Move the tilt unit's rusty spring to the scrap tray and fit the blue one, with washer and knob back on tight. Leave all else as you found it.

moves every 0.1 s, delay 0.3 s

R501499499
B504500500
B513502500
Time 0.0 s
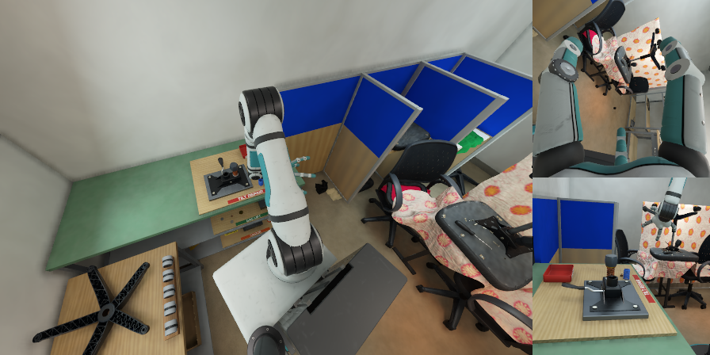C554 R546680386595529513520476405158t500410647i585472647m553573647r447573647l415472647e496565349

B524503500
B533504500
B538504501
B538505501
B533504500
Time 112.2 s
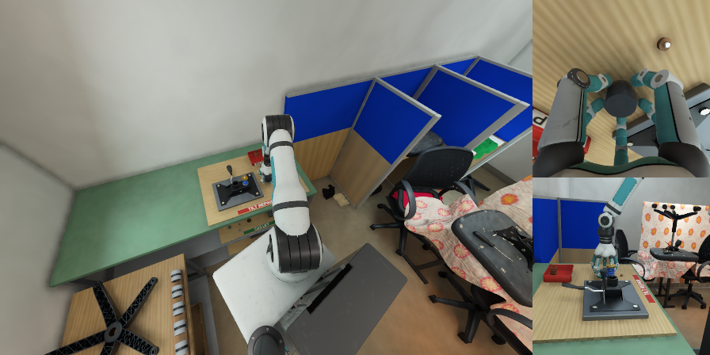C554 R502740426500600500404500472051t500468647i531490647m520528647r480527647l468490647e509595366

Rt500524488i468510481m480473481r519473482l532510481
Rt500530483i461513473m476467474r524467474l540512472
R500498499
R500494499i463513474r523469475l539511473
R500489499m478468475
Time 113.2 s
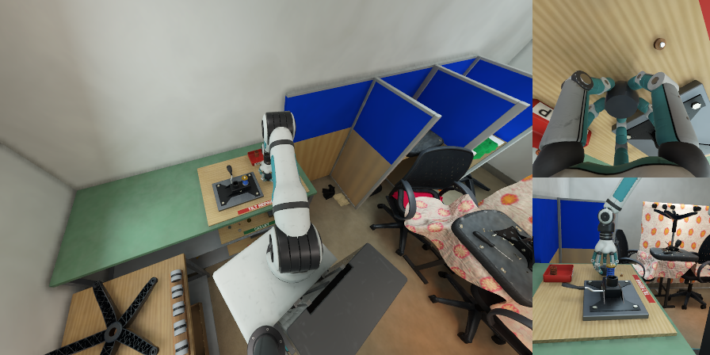C554 R502733426500600500406500467044t500470646i528491646m518525646r483525646l471492646e509589364

R494466496500482500500
R492467495499481500500
R490469494499481500500
R487472493500482500500
R485474492500482500500
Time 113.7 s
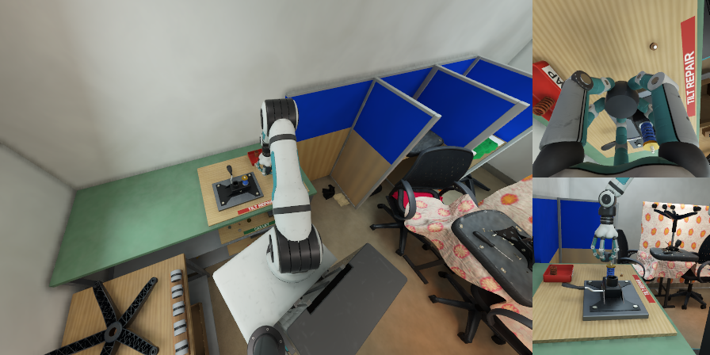C554 R499715425500600500421500438044t500470646i528491646m517525646r483525646l471492646e508575358

R483477492500482500500
R481480491500482500500
R480482490500482500500
R479485489500481500500
R478488489500481500500
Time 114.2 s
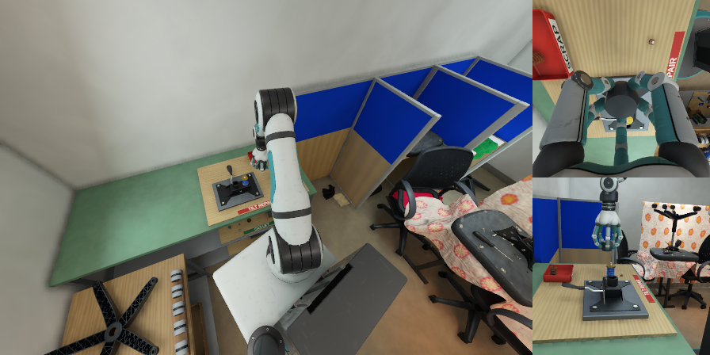C554 R491702421500600500447500415044t500470646i528491646m517525646r482525646l471492646e504566351

R478490488499482500500
R478492489499482501500
R478494489500482501500m478466474r522467474l540509472
R478496489500482500500
R479498489500483500500
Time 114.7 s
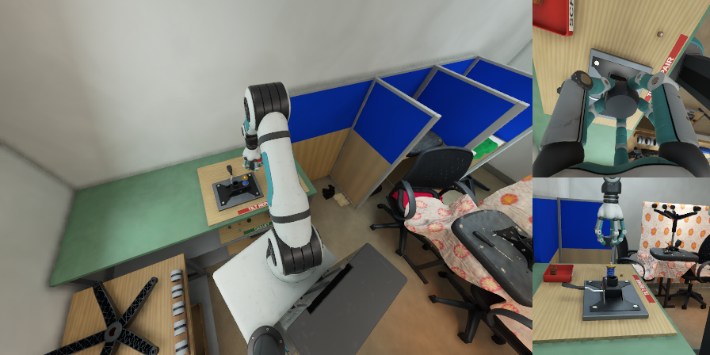C554 R478696415500600499481499402044t500470646i528491646m517525646r482525646l471492646e499561346

R482501490500486501500
R486501493500489501500
R491501495500493500500
R495501497500496500500
hold
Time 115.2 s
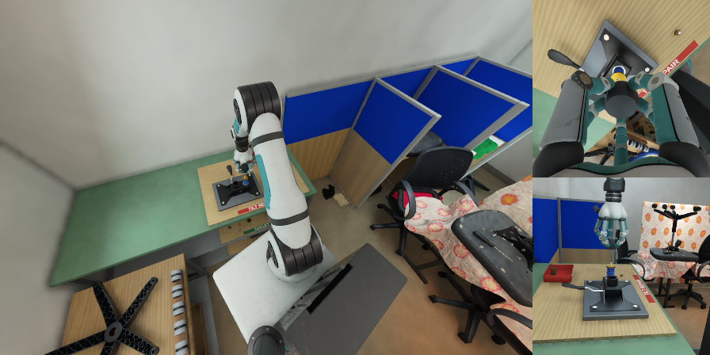C554 R468695410500600500510500401044t500470646i528491646m517525646r482524646l471491646e494560343

hold
hold
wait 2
R501502499
R501507499500499500500
R501514499
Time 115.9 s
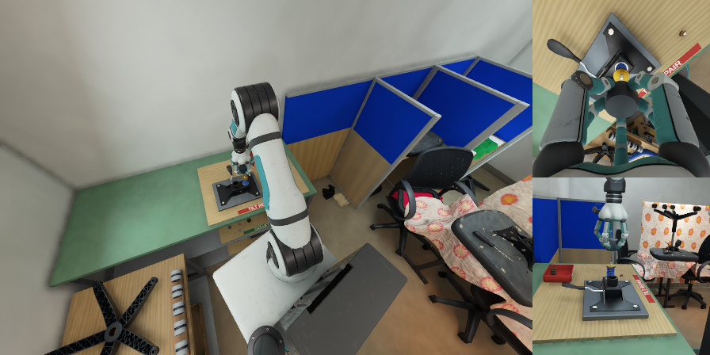C554 R466696409500600500514500401044t500470646i528491646m517525646r482524646l471491646e493560343

R500520499
R500521498
R501518499i462514473m479466474l541508472
R501514499
R501510499
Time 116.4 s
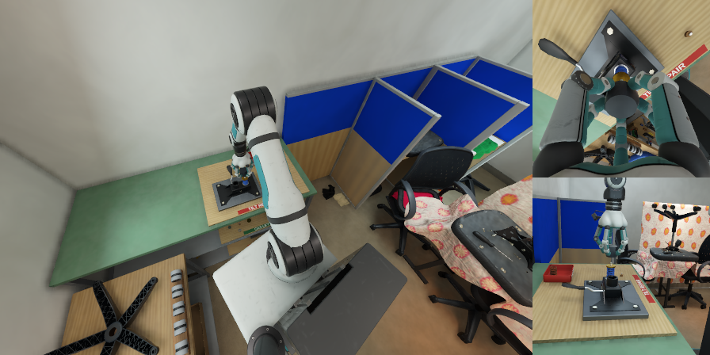C554 R466705409500600499515499401044t500470646i528491646m517525646r482524646l471491646e491565347

R501507499
R501506499
hold
hold
hold
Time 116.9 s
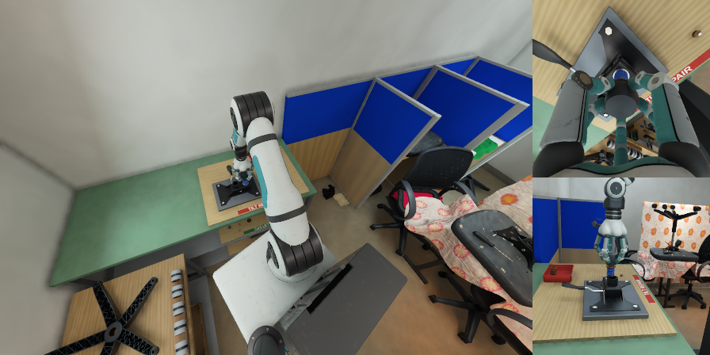C554 R466711409500600500515500401044t500470646i529491646m518525646r482524646l471491646e491569349

R500501499500509500500
R500501499500519500500
R501501499500533500500
R501501499499546500500
R501501499499552500500
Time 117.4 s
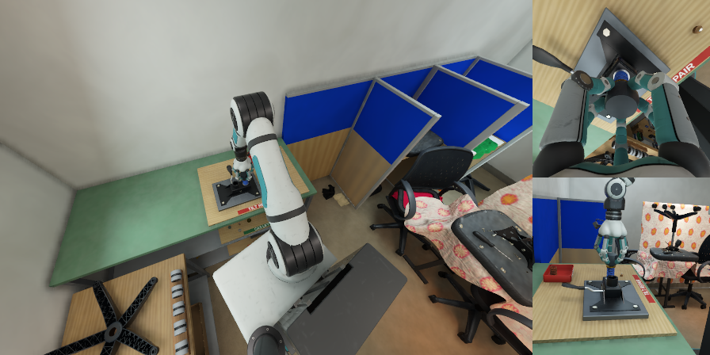C554 R466711410500600500501500400044t500470646i529491646m518525646r482524646l471491646e490569350

R501501499500554500500
R501501498500553500500
R501501498499551500500
R501501498499551501500
R501501498500551501500
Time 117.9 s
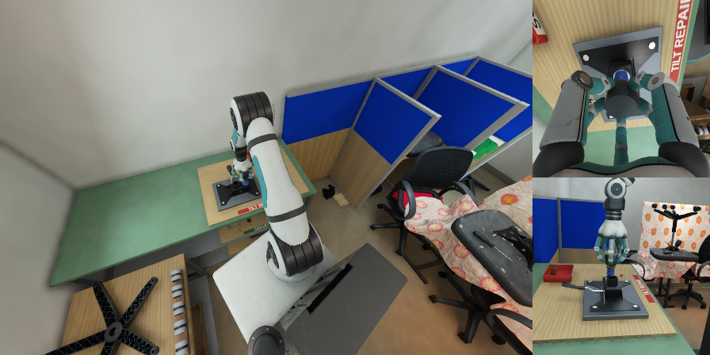C554 R466711409500600500414500448044t500470646i528491646m518525646r482524646l471491646e490569349

R501501498500551500500
R501501498499551500500
R501501498500551501500
R501501498500551501500
R501501498500550500500
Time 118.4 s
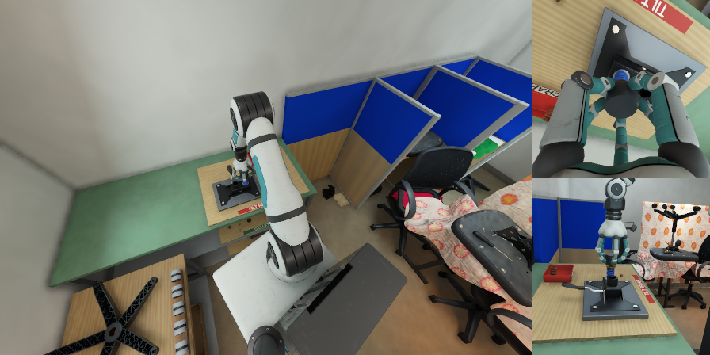C554 R466711409500600500405500532044t500470646i528491646m518525646r482524646l471491646e491569349

R500501498500550500500
R500501498500551501500
R501500498500551501500
R501500498500551500500
R500500498500551500500
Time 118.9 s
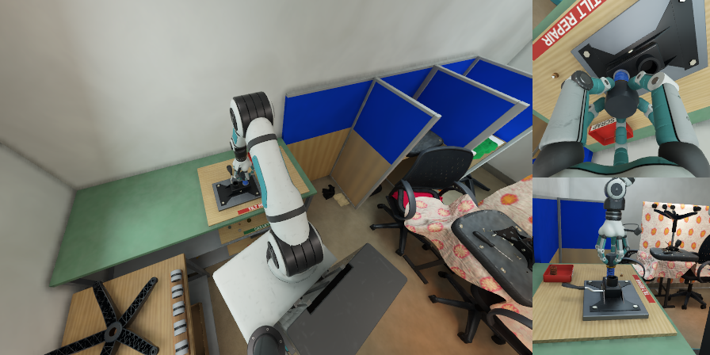C554 R466711409500600500472500596044t500470646i528491646m517525646r482524646l471491646e490569349

R500500498501551500500
R500500498501551500500t500530482m480465474r523468474
R500500498500551501500
R500500498500551501500
R500500498500550500500
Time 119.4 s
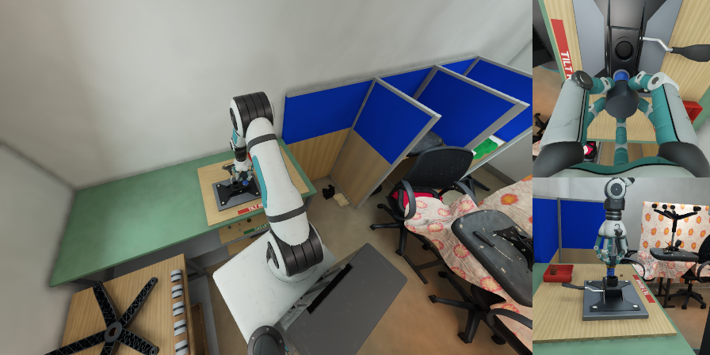C554 R466711409500600500563500578044t500471646i528491646m518525646r482524646l471491646e490569349

R500500499500550499500
R500500499500551500500
R500500499501552500500
R500500499500553500500
R500500499500553500500
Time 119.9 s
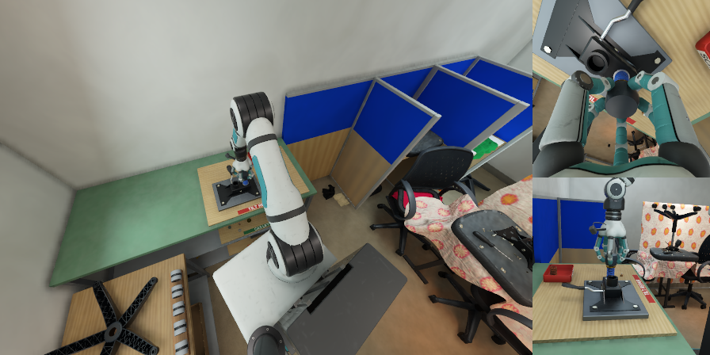C554 R466711409500600500600500494044t500470646i529491646m518525646r483525646l471491646e490569350

R500500499500549500500
R500500499500531500500
R500499499
R500498499r522467475l541507472
hold
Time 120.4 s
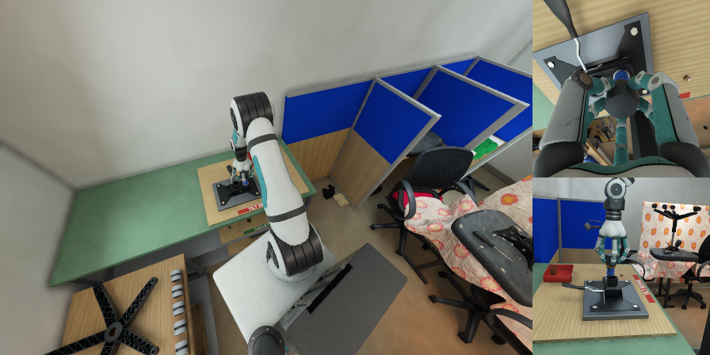C554 R466711409500600500560500420044t500470646i529491646m518525646r483525646l471491646e490569350

R500497499
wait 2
Rt500516492i478508489m488481490r512482490l523504489
Rt500501500i499500500m500499500r500499500l501500500
R500497499t500499500i501500500m501500500r500501500l499500500
R500497499500499500500
R500498499500498500500t500500499m500500499r500500499
R501498499500494500500t500500499i500500499l500500499
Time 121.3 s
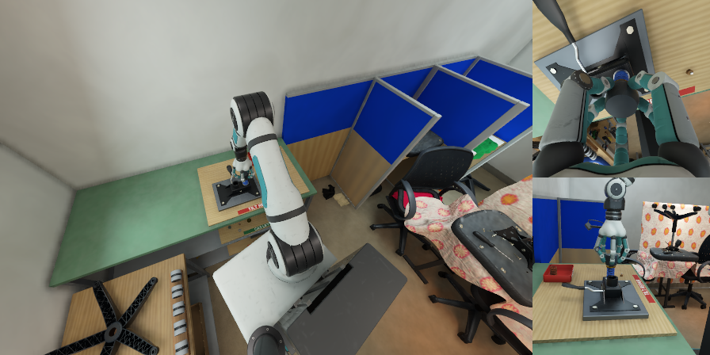C554 R466710409500600500559500419047t500469646i530490647m519526647r482526646l470491647e491569349

R501498499500476500500t500496499i503499499m502503499r497503499l496498499
R501499499500458500500t500493500i506498500m504505500r495506500l492497500
R501500499500450500500t500493501r495506501l494497501
R501500499500449500500t500497501m502502501r497503501
R501499500500449500500
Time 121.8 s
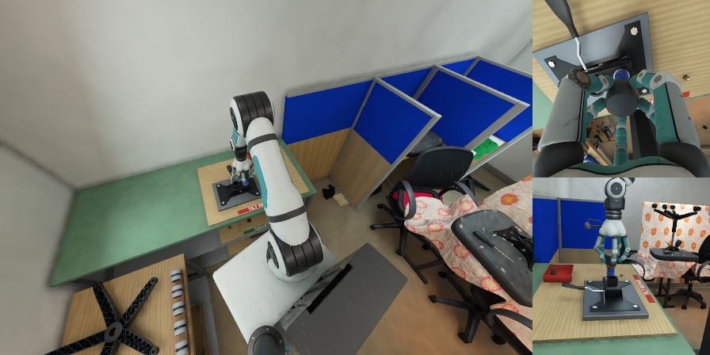C554 R466710409500600500578500438054t500465645i533490646m521529646r480528645l467490646e491568349

R501499500500449500500
R501499499500449500500
R501500499500449500500
R501499499500449500500
R501499500500449500500
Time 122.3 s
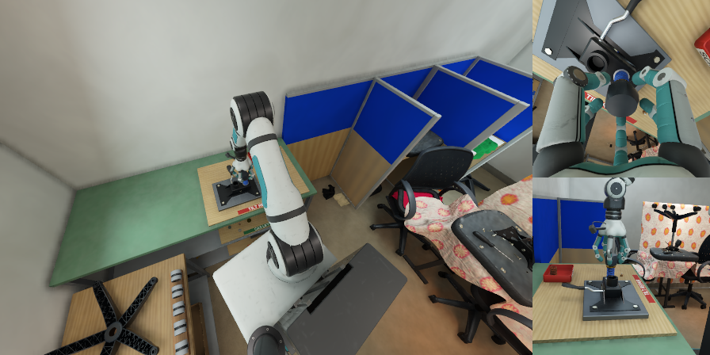C554 R466710409500600500595500530063t500461646i537488646m523532647r476532646l463488647e491568349

R501499500500449500500
R501500499500449500500
R500500499500449500500
R500499499500449500500
R501499500500449500500
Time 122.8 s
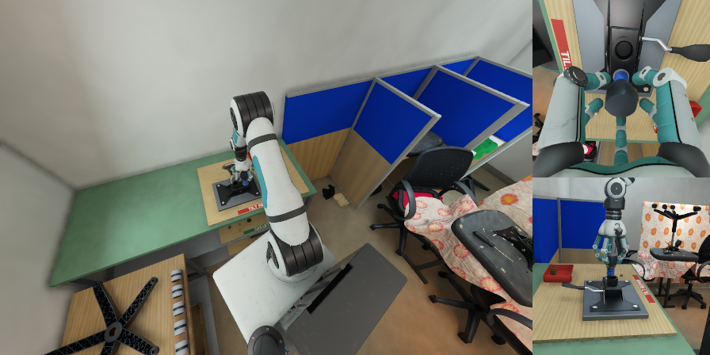C554 R466710409500600500528500596063t500461646i538488646m523532647r476532646l463488647e491569349

R501499500500449500500
R501499499500449500500
R501499499500449500500
R501499499500449500500
R501500499500449500500
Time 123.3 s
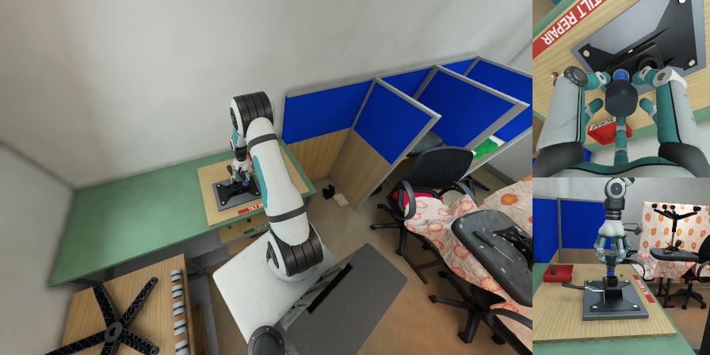C554 R466710409500600500436500577063t500461646i538488646m523532647r476532646l463488647e491569349

R500500500500449500500
R500499500500449500500
R501499499500449500500
R501499499500449500500
R501499499500449500500
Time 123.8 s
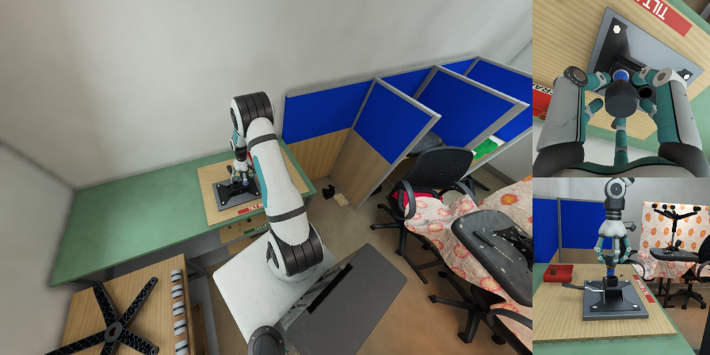C554 R466711409500600500401500490063t500461646i538488646m523532647r476532646l463488647e491569349

R501499499500449500500
R501499499500449500500
R501499500500449500500
R500499500501449500500
R501500499500462501500
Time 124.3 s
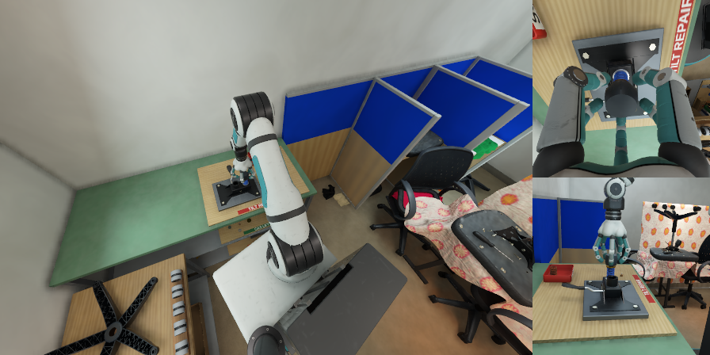C554 R466710409500600499453500412063t500461646i538488646m523532647r476532646l463488647e491569349

R501499499500484500500
R501499500500497500500
hold
hold
Rm499499500l501500500
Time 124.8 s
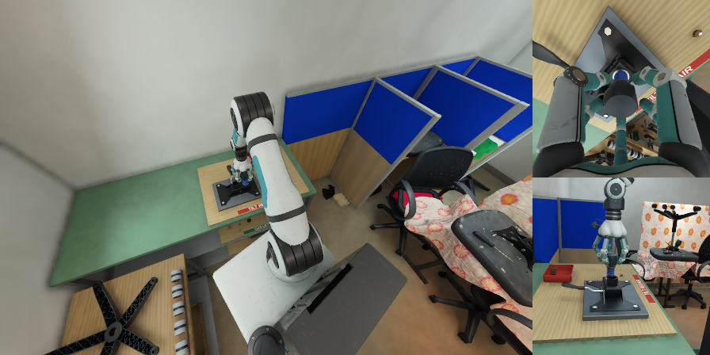C554 R466710409500600500515500401063t500461646i538488646m523532647r476532646l463488647e490569349

Rt500504500i497501500m497497500r502497500l504501500
Rt500507500i493502500m495494500r504495500l507503500
R501499499500501500500t500510500i490503500m497496500r506492500
R501499499500502500500t500505500i495501500m497495500r503496500l505502500
R501499499500504500500i495501500m498498500r503496500l505502500
R501499499500508500500t500506498i492503497m494492497r505493497l509502497
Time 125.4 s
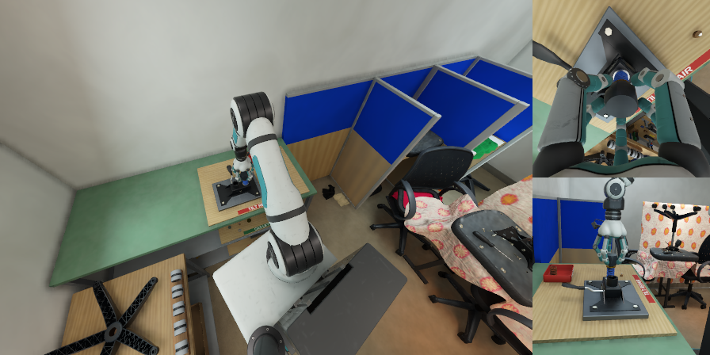C554 R466711409500600500514499401051t500468647i532490647m520528647r480527647l468490647e491569350

R501500499500525500500t500518492i476508488m485479488r515480488l524507488
R501500499500542500500t500528484i464512476m477469476r522470477l536511476
R500499499501550500500r521470477l536511476
R500499499501551500500l536510477
R500498499500551500500t500528484i464513475m477468475r522469476l537510475
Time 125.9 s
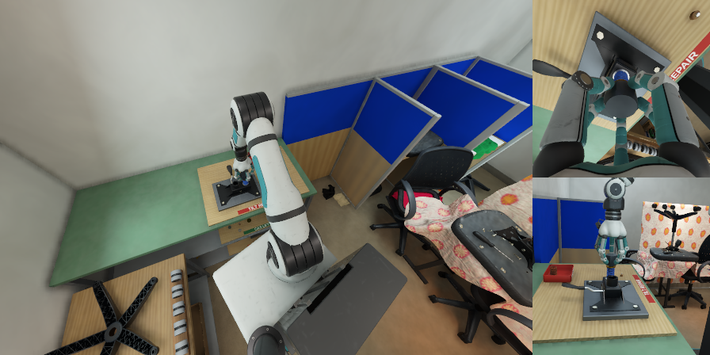C554 R466711409500600499476500403045t500470646i528490646m518525646r482525646l471491646e491569350

R500498499500551500500t500529483i463514474m476468474r522468475l539510474
R501498500500551500500
R500498500500551501500
R500498499500551501500
R500498500500551500500
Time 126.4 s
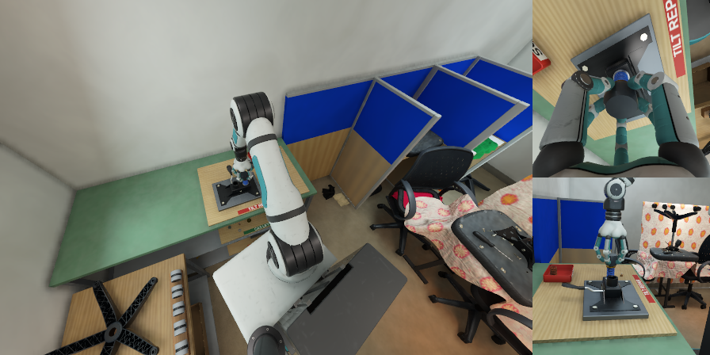C554 R466711409500600500406500465045t500471646i528490646m518525646r482525646l471492646e490569349

R500498500500551500500
R500498500501551500500
R500498500500551500500
R500499500500551500500
R500499500500551500500
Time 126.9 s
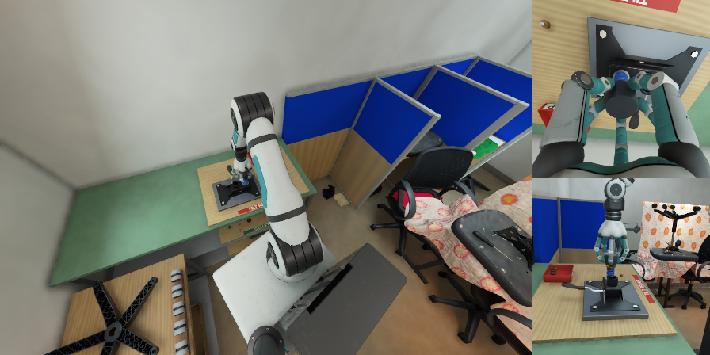C554 R466711409500600500419500558045t500470646i528490646m518525646r482524646l471491646e491569350

R500498500501551500500i463514474m477467474r522468475l539509474
R501499500501551500500
R501499500500551500500
R501499500500551500500
R501499500500551500500
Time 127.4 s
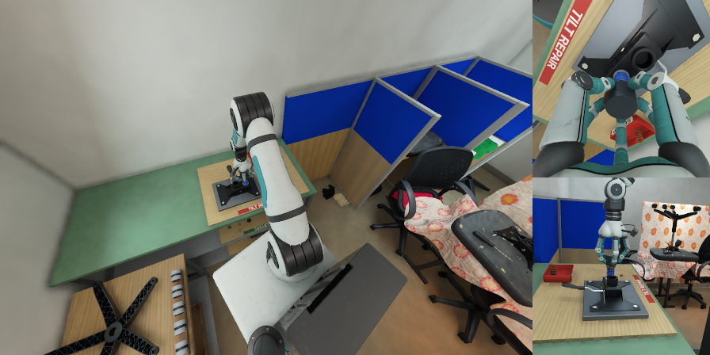C554 R466711409500600500503500600044t500470646i528490646m518525646r482524646l471491646e490569350

R501499500500551500500
R501499500501551500500
R501499500501551500500
R501499500500551500500
R501499500500551500500
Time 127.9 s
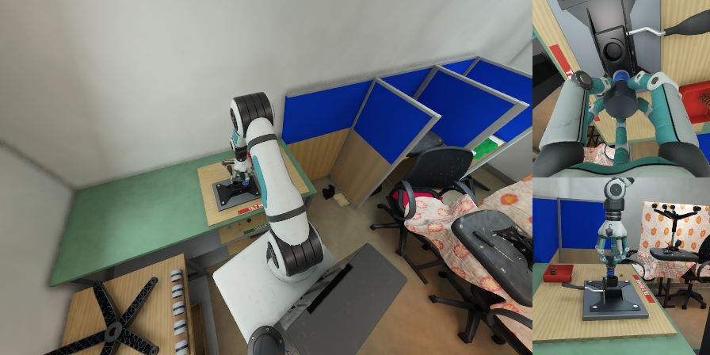C554 R466711409500600500584500554044t500470646i528490646m518525646r482524646l471491646e490569350

R501499499500551500500
R501499499500551500500
R501499499500551500500
R501499499500551500500i463515474m478466474l539508474
R501499499500538500500
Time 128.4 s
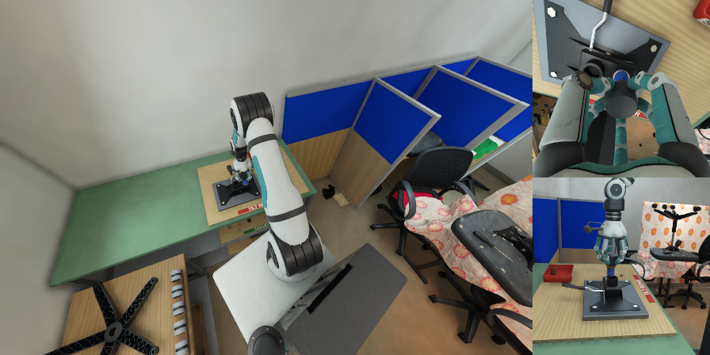C554 R466711409500600500592500460045t500470646i528491646m518525646r482524646l471491646e491569350

R501499499500516500500
R501499499500503500500
hold
Rt500528484i465514476m479468476r521469477l538509475
Rt500514494i481508491m489483491r511483491l520504491
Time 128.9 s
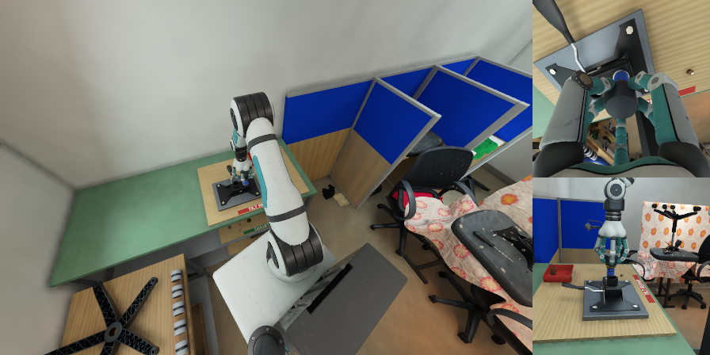C554 R466711409500600500559500419045t500470646i528491646m518525646r482524646l471491646e491569350

Rt500499500i499500500m500499500r501500500l501500500
Ri501500500m501500500r500501500l499500500
hold
R500500500500498500500t500500499m500500499r500500499
R500499499500497500500t500499500i501500500m500501500r500501500l500500499
R501499499500484500500t500495500i505498500m503504500r497504500l496498500
R501499499500464500500t500492500i507497500m505505500r496506500l493497500
R501499500500452500500i506498500m504504500r497505500l494498500
R501499500500449500500t500497500i503499500m502502500l497499500
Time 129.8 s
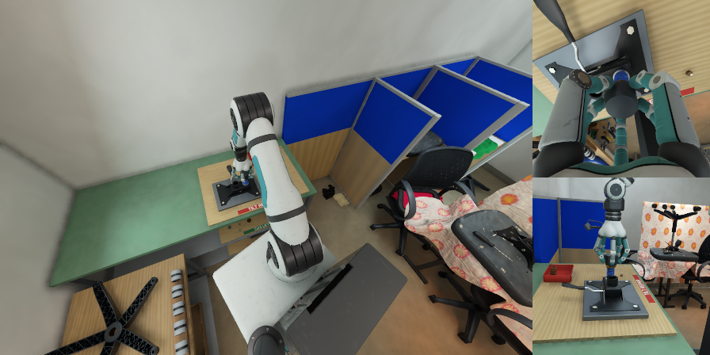C554 R466711409500600500563500422051t500467646i531490646m519528646r480527646l468490646e490569350

R501499499500449500500
R501499499500449500500
R500499499500449501500
R500499500500449501500
R501499500500449500500
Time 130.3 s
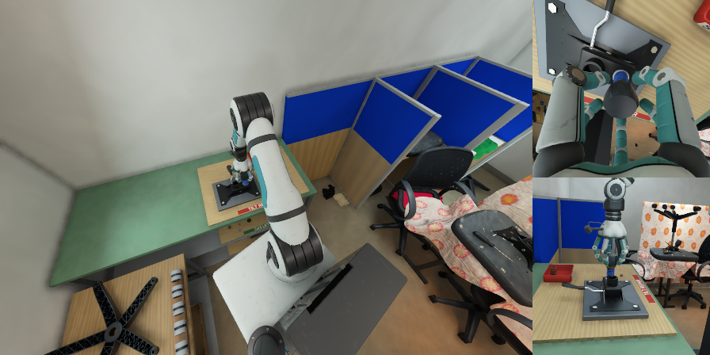C554 R466711409501600500600499503063t500460646i537488646m523532647r477532646l463488646e490569349

R501499499500449500500
R501499499500449500500
R501499499500449500500
R501499499500449500500
R501499500500449500500
